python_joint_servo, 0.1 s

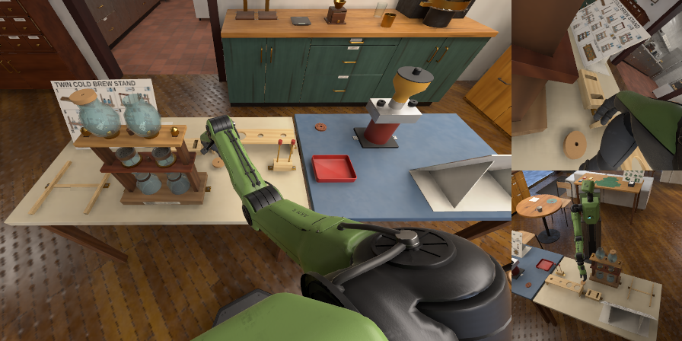R joints 41 -4 63 -67 -23, 698 -120 89, 4 -18 -98, 93 35 -2, 72, tips 15 3 125, 24 90 125, 6 90 125, -10 40 66. Torso joints 667. Base. Head -25 52. Camera 118 -32 685, 56 -26 -79, -42 -91 0
arm.servo_j([0.720, -0.069, 1.099, -1.178, -0.398])
arm.gripper.move(0.072)
arm.move_thumb(0.015, 0.003, 0.125)
arm.move_index(0.024, 0.090, 0.125)
arm.move_middle(0.006, 0.090, 0.125)
arm.move_ring(-0.010, 0.040, 0.066)
torso.move(0.667)
base.move(0.000, 0.000, 0.000)
head.move(-0.437, 0.909)

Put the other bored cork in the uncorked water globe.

arm.servo_j([0.722, -0.065, 0.953, -1.011, -0.406])
arm.move_ring(-0.010, 0.040, 0.065)
